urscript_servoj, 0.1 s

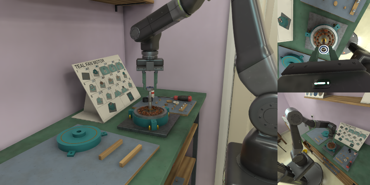R joints 14 28 87 1 65 55, 496 -173 171, 1 1 -100, -94 -35 -1, 34. Torso joints 454. Base. Camera 187 648 403, 39 -88 -28, -92 -40 -3
servoj([0.2436, 0.4817, 1.5113, 0.0105, 1.1418, 0.9656])
rq_move(177)
set_torso([0.454])
set_base([0.000, 0.000, 0.0000])

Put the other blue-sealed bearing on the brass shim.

servoj([0.2408, 0.4996, 1.5335, 0.0061, 1.1007, 0.9699])
rq_move(255)
